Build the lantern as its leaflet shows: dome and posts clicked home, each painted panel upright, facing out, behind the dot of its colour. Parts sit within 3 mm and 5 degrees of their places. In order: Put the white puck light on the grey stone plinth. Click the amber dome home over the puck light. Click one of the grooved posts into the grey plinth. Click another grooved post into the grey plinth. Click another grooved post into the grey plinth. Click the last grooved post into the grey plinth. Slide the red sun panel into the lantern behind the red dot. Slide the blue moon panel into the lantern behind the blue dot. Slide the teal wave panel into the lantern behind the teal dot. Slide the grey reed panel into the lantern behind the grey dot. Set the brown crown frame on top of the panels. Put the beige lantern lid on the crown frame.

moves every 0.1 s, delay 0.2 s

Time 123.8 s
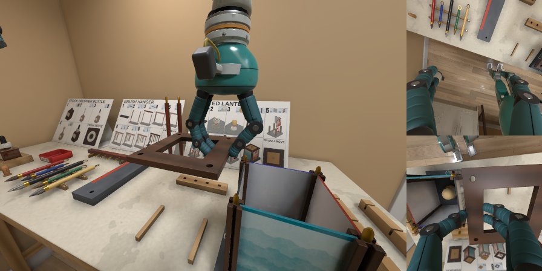C517 R508519303500600501407499537025t500480644i512522646m488522646e578451280 L401479312500600500600500493126t500575645i512426647m488426647e370447250

hold
R513500495
R527499489500500501500
R539498483e540495483
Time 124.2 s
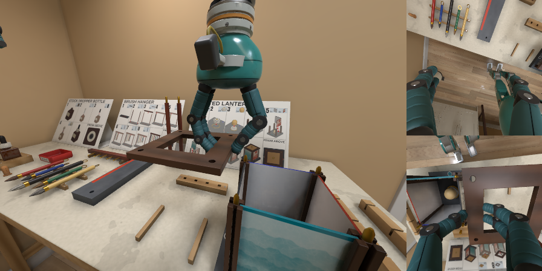C517 R508518302500600501407500537025t500480644i512522646m488522646e580450279 L401479312500600500600500493126t500575645i512426647m488426647e370447250

R546498480500500501500e546494476
R550498478500500501500e549495470
R549498478500500501500e548497467
R542503481499500501500e540501470
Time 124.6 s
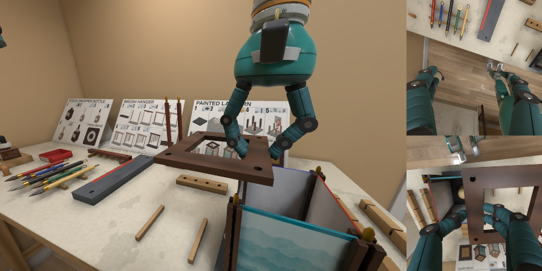C517 R528518294498600502407498537025t500480644i512522646m488522646e599449269 L401479312500600500600500493126t500575645i512426647m488426647e370447250

R533508486e529504476
R519513493500499500500e516505487
R508517497
R502513499
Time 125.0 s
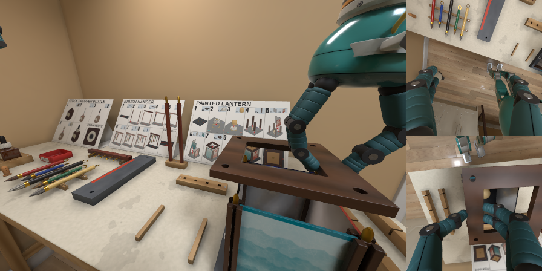C517 R542520288497600501407497537025t500480644i512522646m488522646e612450259 L401479312500600500600500493126t500575645i512426647m488426647e370447250

hold
hold
hold
hold
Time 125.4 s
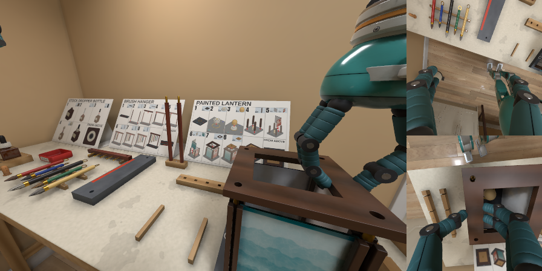C517 R543524287497600501407497537025t500480644i512522646m488522646e612451260 L401479312500600500600500493126t500575645i512426647m488426647e370447250

R499500500
hold
R499501499
R500502500
R500504500
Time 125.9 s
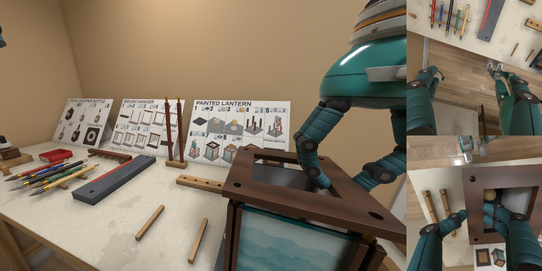C517 R543524287497600501407497537025t500480644i512522646m488522646e612451260 L401479312500600500600500493126t500575645i512426647m488426647e370447250

R500505500
R500506500
R500506500
R500506500
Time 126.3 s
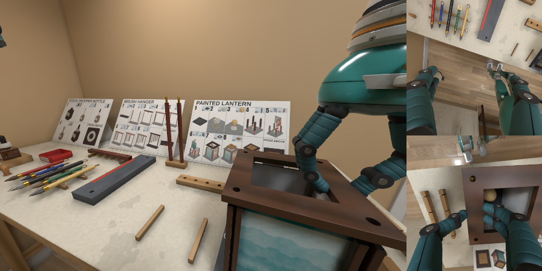C517 R543526287497600501407497537025t500480644i512522646m488522646e612452260 L401479312500600500600500493126t500575645i512426647m488426647e370447250

R500506500
R500504500
R500500500
hold
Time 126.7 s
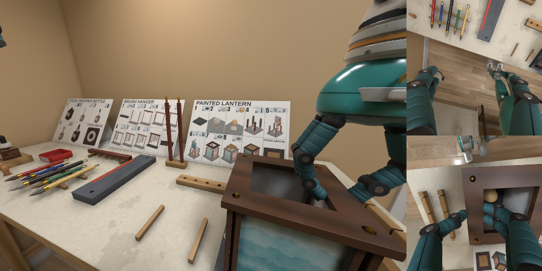C517 R543528287497600501407497537025t500480644i512522646m488522646e612453261 L401479312500600500600500493126t500575645i512426647m488426647e370447250

Rt500527488i500476491m500476490
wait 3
Rt500526488i500478491
Rt500513496i500489497m500488497
Rt500499500i500500501m500500501
Rt500498500i500502500m500502500
Rt500497500i500503500m500503500
R501501500t500497499i500503499m500504499
Rt500497500i500503500
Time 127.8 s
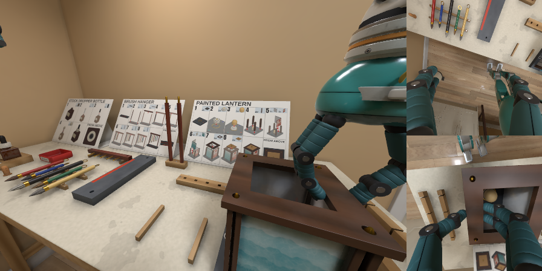C517 R543528287497600501407497537029t500477644i512524646m488524647e612453261 L401479312500600500600500493126t500575645i512426647m488426647e370447250

hold
Rt500497501
Rt500497501i500501500
Rt500497501m500501501
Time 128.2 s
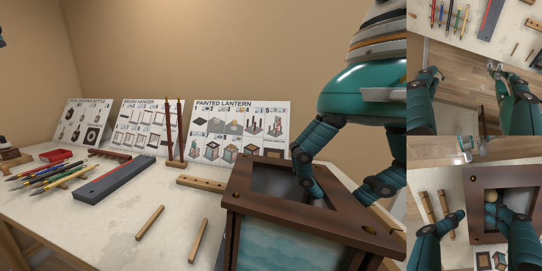C517 R543528287497600501407497537037t500473645i512527646m488527646e612453261 L401479312500600500600500493126t500575645i512426647m488426647e370447250

hold
Ri500501500
hold
R500492501
R500481503t500501500m500499500
R501477513t500503499i500498500m500497499
R503481526t500513496i500490498m500489497
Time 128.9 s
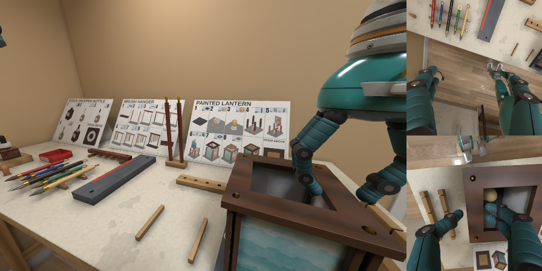C517 R543524288497600501407497537039t500472645i512528646m488528647e612452260 L401479312500600500600500493126t500575645i512426647m488426647e370447250

R504488539t500503499i500498500m500497499
R505493548t500512497i500491498m500490498
R506500552500500499500t500497502i500501501m500502501e482505517
R506509552t500496502i500502501m500503501e479508519
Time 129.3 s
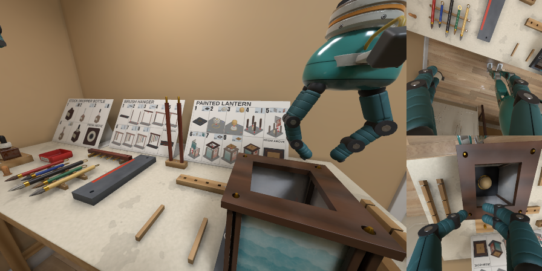C517 R545518306497600501407497537022t500481643i512521645m488520645e608451263 L401479312500600500600500493126t500575645i512426647m488426647e370447250

R505521548500499499500m500505502e479514520
R505532543500499499500i500502501
R504539539
R504541536501500499500
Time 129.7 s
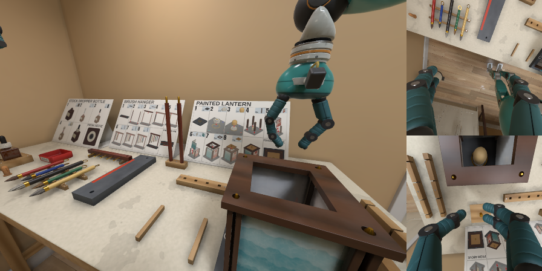C517 R547526324498600499407498536031t500476645i512524646m488524647e600457272 L401479312500600500600500493126t500575645i512426647m488426647e370447250

R504544533
R504544533501499499500
R503538529501499499500
R502530522
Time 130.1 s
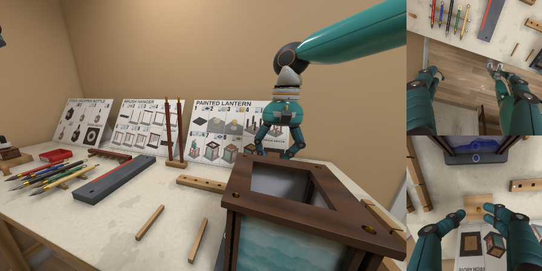C517 R549543339499600499407499536032t500476645i512524647m488524647e589470279 L401479312500600500600500493126t500575645i512426647m488426647e370447250

R501519513
R501508506
hold
hold
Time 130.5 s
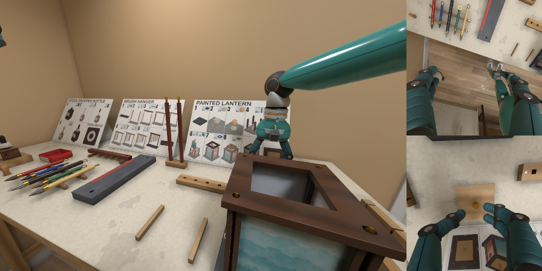C517 R549552345499600500406500535032t500476645i512524647m488524647e583477281 L401479312500600500600500493126t500575645i512426647m488426647e370447250

R500502499
R499509501
R499516502e492507502
R499520502e491509502
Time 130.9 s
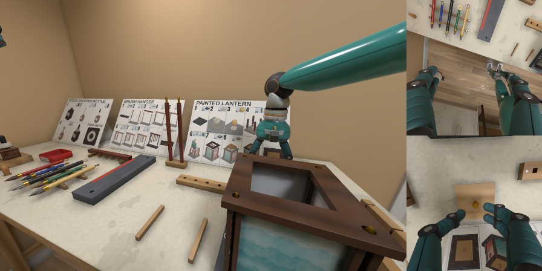C517 R549553346499600500406499535032t500476645i512524647m488524647e582477281 L401479312500600500600500493126t500575645i512426647m488426647e370447250

R500520502t500504500i500495500m500495500
R500520500500499499500m500494500
R500516500t500504500i500495500
R500509500500500500500t500501500i500498500m500498500
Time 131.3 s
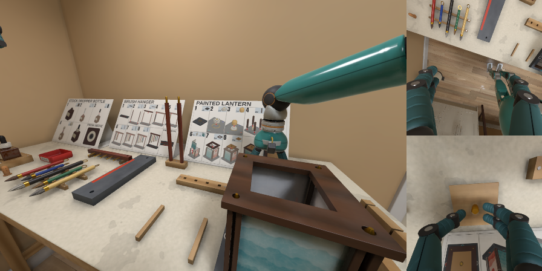C517 R549563346500600500406500535024t500479645i512520647m488520647e579482282 L401479312500600500600500493126t500575645i512426647m488426647e370447250

Rt500505499i500496499m500496499
Rt500501500i500498500m500498500
Rt500504499i500496499m500495499
R500500500t500503501i500496500m500495500
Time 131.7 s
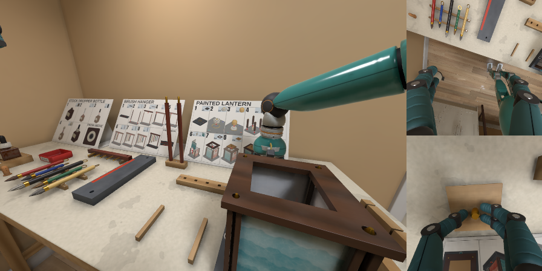C517 R549564346500600500406500535019t500482645i512517646m488517646e578484282 L401479312500600500600500493126t500575645i512426647m488426647e370447250

Ri500496500
Rt500503501i500496501m500496501
Rt500505500i500496500m500495500
Rt500505500i500495500m500495500
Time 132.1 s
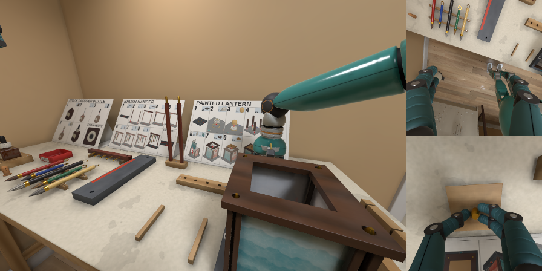C517 R549564346500600500406500535011t500485646i512513647m488513647e578484282 L401479312500600500600500493126t500575645i512426647m488426647e370447250

Rt500503500i500494500m500497500
Rt500500499i500498500m500500499
Rt500505498i500498499m500496498
Rt500509496i500496497m500493497
hold
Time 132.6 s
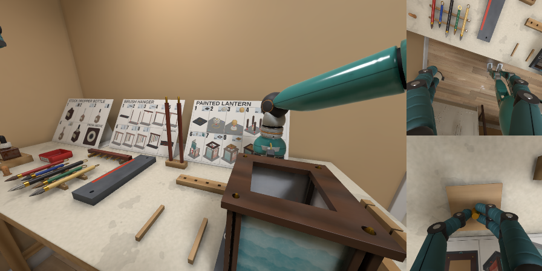C517 R549564346500600500406500535006t500487646i512510647m488510647e578484282 L401479312500600500600500493126t500575645i512426647m488426647e370447250

Ri500495498
hold
hold
R500488500
R500475499
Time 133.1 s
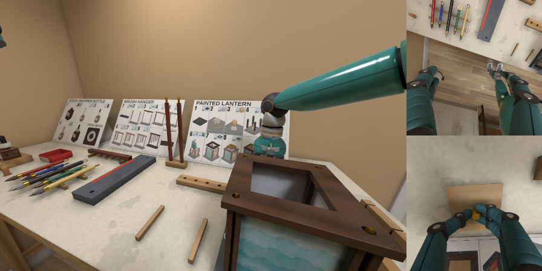C517 R549564346500600500406500535005t500488645i512510646m488510647e578484282 L401479312500600500600500493126t500575645i512426647m488426647e370447250

R498465495
R496462488
R493459482500501500500t500509496i500494497m500492497e519469494
R491456477t500510496i500493497e519467493
